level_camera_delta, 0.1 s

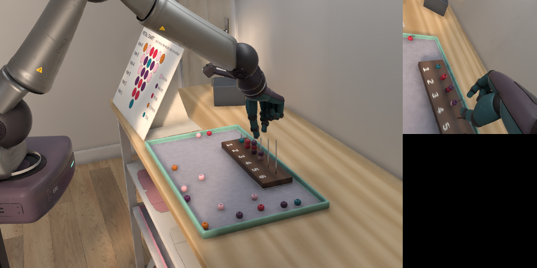R 121 482 1154, 1 100 0, 55 0 83, 13, tips 15 28 124, 15 66 125, 7 44 72, -10 41 64, -22 39 59. Camera 598, -2 39 92, 100 5 0

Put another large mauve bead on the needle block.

R484485448500500500501t500500500i500500500m500500501r500499501l500500500
